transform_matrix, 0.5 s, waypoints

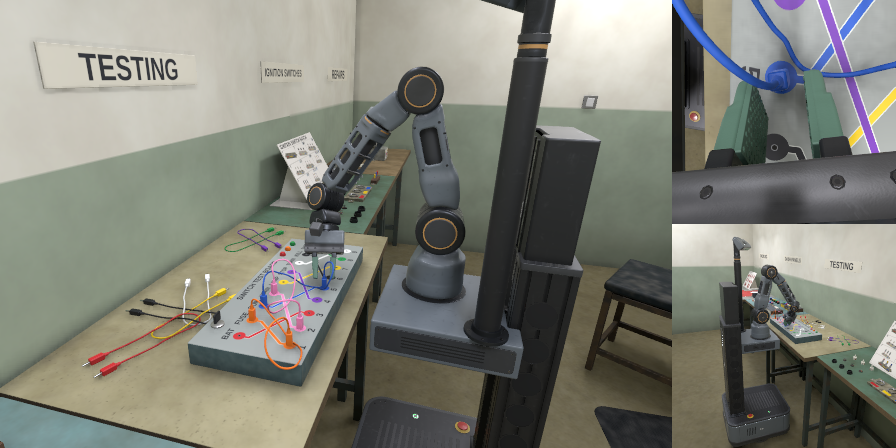R 317 107 79, -14 48 -86, 96 30 1, 29. Base. Camera 34 958 532, 27 -90 -34, -96 -29 2
matrix: -0.259 0.955 -0.143 0.317 0.825 0.295 0.482 0.107 0.503 0.007 -0.864 0.079; gripper: 0.029
base: 0.000 0.000 0.000

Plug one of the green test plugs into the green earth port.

matrix: -0.214 0.969 -0.124 0.341 0.897 0.246 0.366 0.062 0.385 -0.033 -0.922 0.149
